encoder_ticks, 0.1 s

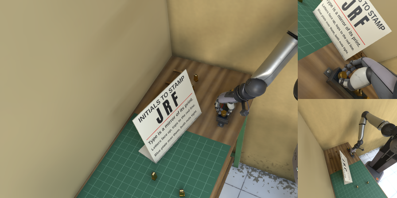R joints 39 108 88 134 3 38 -76, 294 -358 51, 0 0 -100, 93 -37 0, 15, tips 12 26 104, 21 54 105, 5 54 105, -8 37 46. Torso joints 829. Base. Camera 325 428 1023, 22 -64 -74, -98 -18 -13
2496,3276,3044,3567,2079,2486,1188,15,12,26,104,21,54,105,5,54,105,-8,37,46,829,0,0,2048

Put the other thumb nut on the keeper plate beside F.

2567,3169,3038,3599,2247,2844,1388,0,14,40,100,19,47,103,5,46,102,-8,37,46,829,0,0,2048
